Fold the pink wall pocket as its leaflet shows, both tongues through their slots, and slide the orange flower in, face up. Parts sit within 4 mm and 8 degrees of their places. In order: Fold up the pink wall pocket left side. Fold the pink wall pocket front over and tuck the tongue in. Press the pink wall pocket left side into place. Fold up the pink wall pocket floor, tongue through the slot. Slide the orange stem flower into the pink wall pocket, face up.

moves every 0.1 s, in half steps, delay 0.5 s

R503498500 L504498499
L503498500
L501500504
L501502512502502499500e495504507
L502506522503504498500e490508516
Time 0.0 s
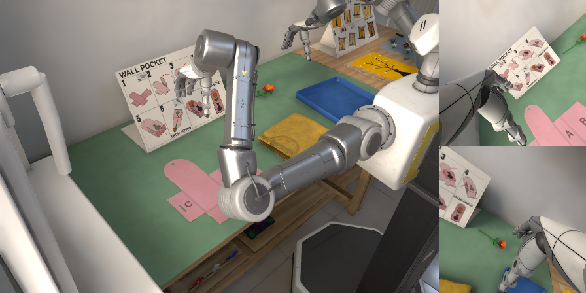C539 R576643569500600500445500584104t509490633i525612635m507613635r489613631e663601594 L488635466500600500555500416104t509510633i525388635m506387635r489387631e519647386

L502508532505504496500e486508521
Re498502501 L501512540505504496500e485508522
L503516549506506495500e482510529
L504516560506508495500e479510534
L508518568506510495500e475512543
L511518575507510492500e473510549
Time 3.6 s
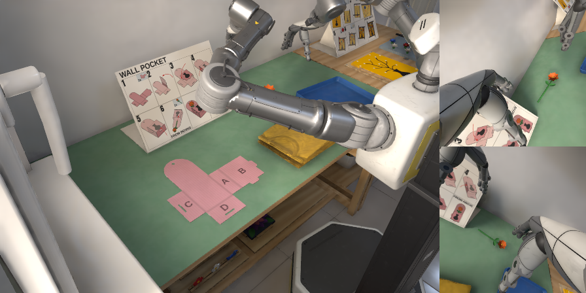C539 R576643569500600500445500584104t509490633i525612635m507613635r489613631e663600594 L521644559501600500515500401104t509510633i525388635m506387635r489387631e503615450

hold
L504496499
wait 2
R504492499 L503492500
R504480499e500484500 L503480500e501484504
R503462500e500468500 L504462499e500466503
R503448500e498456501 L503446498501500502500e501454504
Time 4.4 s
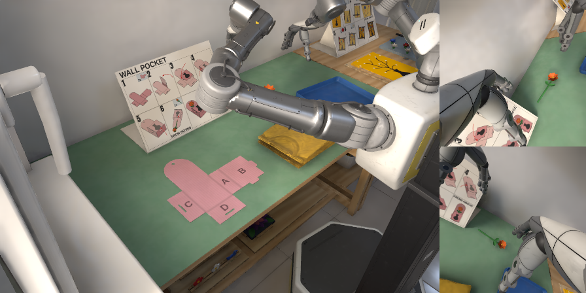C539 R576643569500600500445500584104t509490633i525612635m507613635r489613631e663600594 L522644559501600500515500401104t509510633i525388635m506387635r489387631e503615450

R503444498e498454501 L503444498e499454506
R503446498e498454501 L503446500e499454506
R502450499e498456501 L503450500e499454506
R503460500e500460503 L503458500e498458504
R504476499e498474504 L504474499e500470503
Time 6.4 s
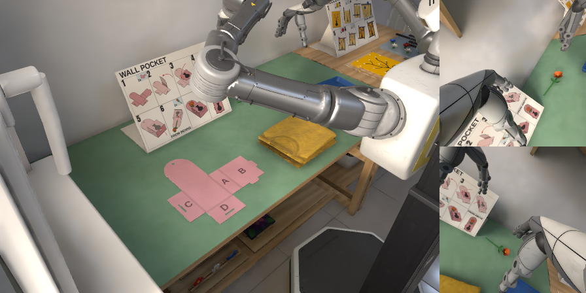C539 R565626554500600499439501579104t509490633i525612635m507613635r489613631e652583587 L511626541500600500522500402104t509510633i525388635m506387635r489387631e500597434

B462560570
B463558568
B466554563
B470549557
B474542548
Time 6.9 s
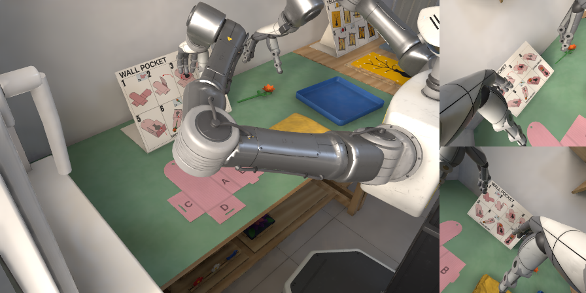C539 R534626501500600500423500564104t509490633i525612635m507613635r489613631e614583555 L485626476500600500543500409104t509510633i525388635m506387635r489387631e498597373

B479534539
B485526529
B491516518
hold
hold
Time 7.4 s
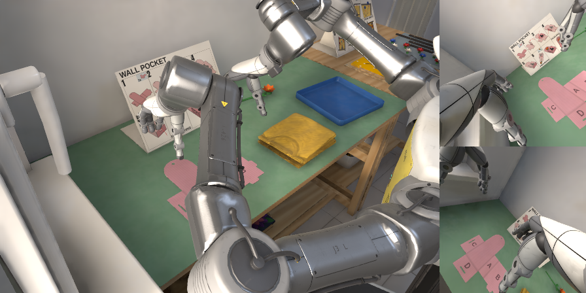C539 R516626442500600500411500546104t509490633i525612635m507613635r489613631e582583511 L474626407500600501562500421104t509510633i525388635m506387635r489387631e510597308

hold
hold
hold
hold
hold
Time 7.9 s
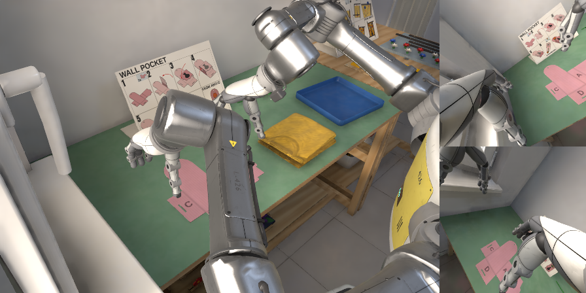C539 R513626422500600500408500539104t509490633i525612635m507613635r489613631e572583492 L473626384500600501567500426104t509510633i525388635m506387635r489387631e518597284

L504498505
hold
hold
hold
B500494502
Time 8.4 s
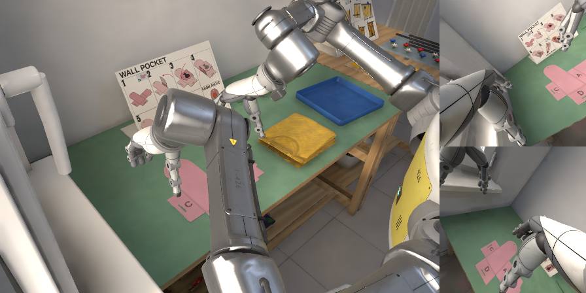C539 R513626422500600500408500539104t509490633i525612635m507613635r489613631e572583492 L474626384500600500567500426104t509510633i525388635m506387635r489387631e519597283

B499481507
B498464514
B497452519
B496446521
B496448520
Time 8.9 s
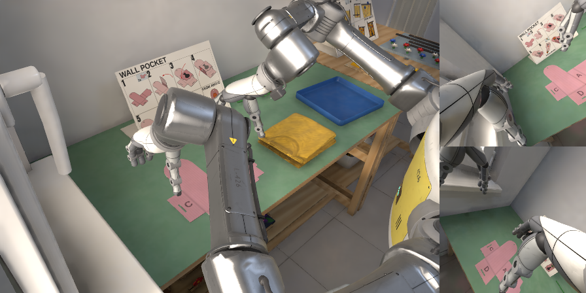C539 R513626423500600500408500539104t509490633i525612635m507613635r489613631e572583492 L474626384500600500567500426104t509510633i525388635m506387635r489387631e518597284

B497457516
B499473510
hold
hold
hold
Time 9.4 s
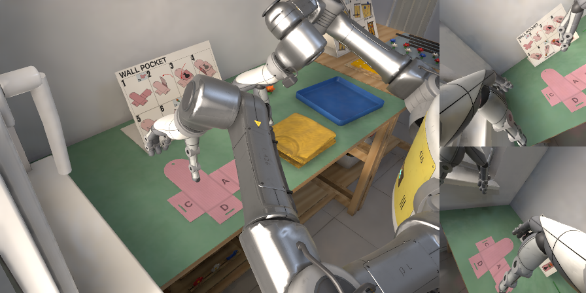C539 R521626435500600500406500534104t509490633i525612635m507613635r489613631e575583506 L483626395500600500571500430104t509510633i525388635m506387635r489387631e531597294

hold
hold
hold
hold
hold
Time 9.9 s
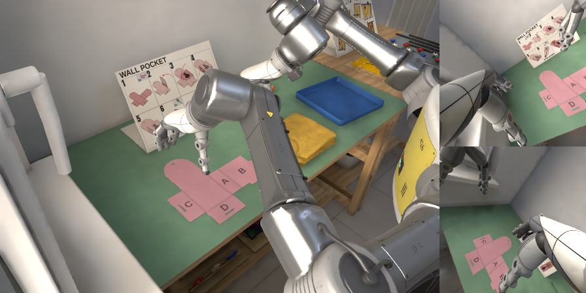C539 R523626440500600500405500532104t509490633i525612635m507613635r489613631e576583514 L486627398500600500573500432104t509510633i525388635m506387635r489387631e539597301

hold
hold
hold
Li499500500m500504500
Li497500500m499525496r499517501
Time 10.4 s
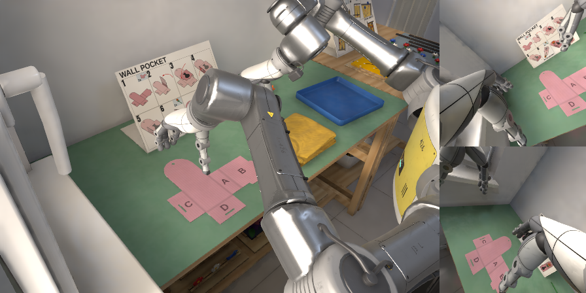C539 R523626440500600500405500532104t509490633i525612635m507613635r489613631e576583514 L486626399500600500573500431104t509510633i525388635m506387635r489387631e539597302

Li494500500m499554477r499546491
Li493500500m500555459r500565460
Lm501531456r501546444
Lm501511474r502518456
hold
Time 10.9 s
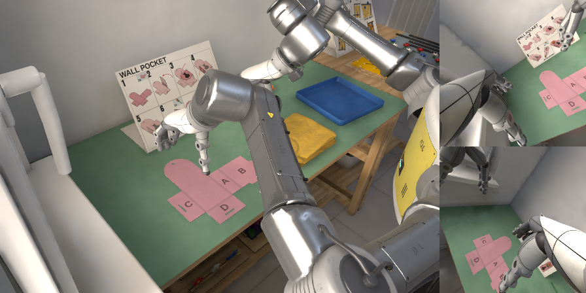C539 R523626440500600500405500532104t509490633i525612635m507613635r489613631e576583514 L486626399500600500573500432104t509510633i524387635m506391635r489388631e539597301

Lm500501494r500500494
hold
Ri499500500m500496500
Ri497500500m499475496r499483501
Ri494500500m499446477r499454491
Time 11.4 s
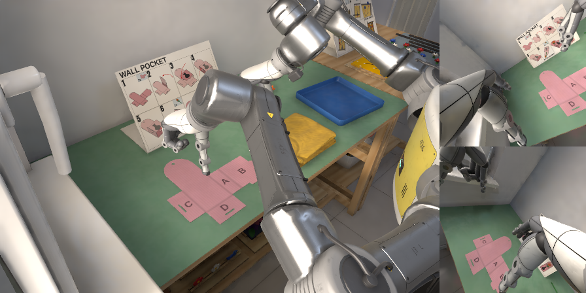C539 R523626440500600500405500532104t509490633i525612635m507613635r489613631e576583514 L486626398500600500573500432073t509510633i517389635m506452585r489457575e539597301

Ri493500499m500445459r500436460
Rm501469456r501454444
Rm501489474r502482456
hold
Rm500499494r500500494
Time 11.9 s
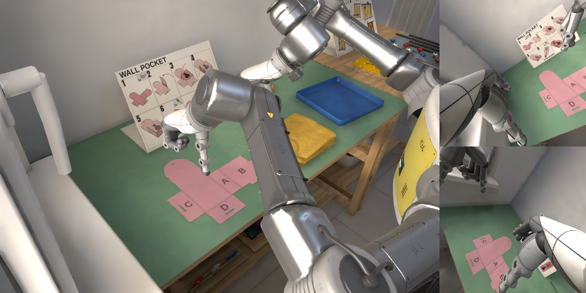C539 R523626440500600500405500532097t509490633i523612635m506593633r488600632e576583514 L486626398500600500573500432073t509510633i517389635m506453580r489457572e539597301

hold
hold
R496516508497504502500t501504501i500493502 L497516510t501496501i500502501
R488536514492510506500t501507501i500489502 L492538522500502500500t501493501i499505501
R480558523486518508500t502509500i500488501 L484562535t501491500i499508500
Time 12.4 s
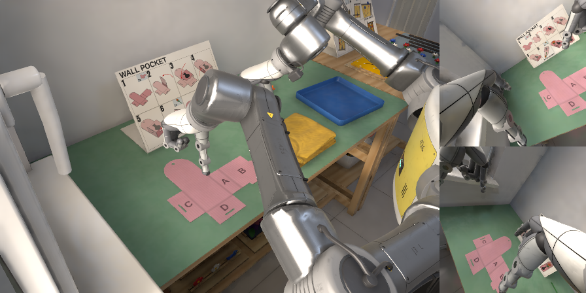C539 R523626440500600500405500532074t509490633i517612634m506547585r489543573e576583514 L486626398500600500573500432073t509510633i517389635m506453580r489457572e539597301

R474572528483522511500t502510500i500495500 L479574542500504500500t502490500i500509500
R473578531483522511500t501505500i500497500 L476580544t501490500i500510500
R472580529483522511500t501504500i500497500 L478582543501504502500t502490497i500510497
R474578528483522511500t500503500i500498500 L479582542t502490493i500510493
R475580527484522512500t500512500i500489500m500500498r500501498 L481584540500502503500t502490490i500509490e473542537
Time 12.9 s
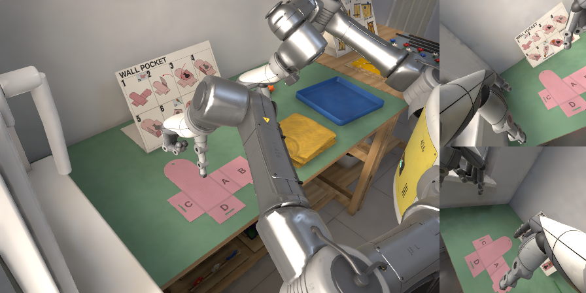C539 R521630441498600497407499536063t510496634i517603636m506547580r489543572e575585515 L485631401500600500572500431065t510504634i516394636m506453580r489457572e538599303

R475580527484522512500t500501500i499499500m500499500r501500500 L481584540498504501500t502491491i500509491e472548539
R477582526486520511500 L479582542t500497500i500503500m500500499e474552541
R477582526485520510500m500500501r500500501 L481586540501502502500t500490500i501510500m500500497r500499497e477554541
R479582524485520510500 L481586538501502502500t500502500i501502498m500501500r501500500
R480582523487518510500 L483586536501502502500t500501497i500500497m500500501
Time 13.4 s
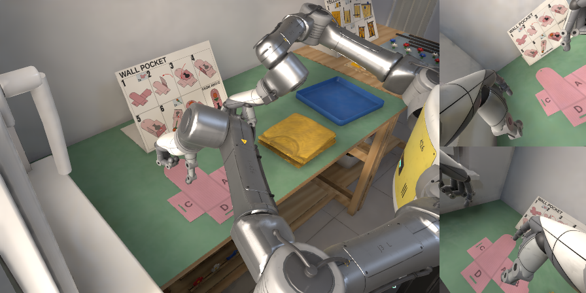C539 R513651448487598483416498554051t511505634i517597636m506547580r489543572e575599522 L478653412501600500570500429038t513487629i516412630m506453580r489457572e530610310

R484580518489516509500 L485584532501502502500t500502498r500500501
R488576514492512506500 L489582524501502502500
R493572508494508505500 L492578516
R498566504 L496572508
R501560502 L500568503
